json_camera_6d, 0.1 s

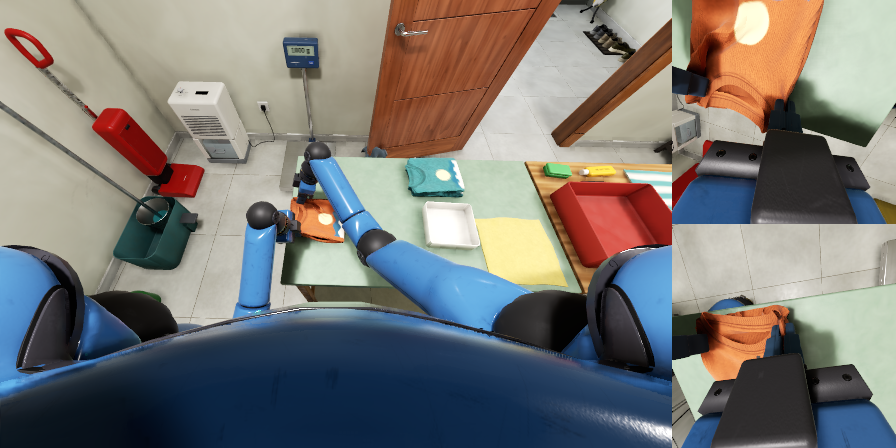R -129 -91 832, -34 48 80, -1 -86 51, 7. L -135 31 772, 20 22 95, 2 97 -23, 3. Base. Head 0 63. Camera 1584, 0 -45 -89
{"right": {"position": [-0.129, -0.091, 0.832], "rotation": [-0.939, -0.167, -0.299, -0.011, -0.858, 0.513], "gripper": 0.007}, "left": {"position": [-0.135, 0.031, 0.772], "rotation": [0.979, -0.065, -0.194, 0.019, 0.973, -0.232], "gripper": 0.003}, "base": [0.000, 0.000, 0.000], "head": [-0.001, 1.101]}

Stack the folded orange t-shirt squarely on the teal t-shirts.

{"right": {"position": [-0.128, -0.092, 0.832], "rotation": [-0.939, -0.167, -0.299, -0.011, -0.858, 0.513], "gripper": 0.005}, "left": {"position": [-0.134, 0.030, 0.770], "rotation": [0.979, -0.064, -0.194, 0.019, 0.975, -0.223], "gripper": 0.001}, "base": [0.000, 0.000, 0.000], "head": [0.000, 1.101]}
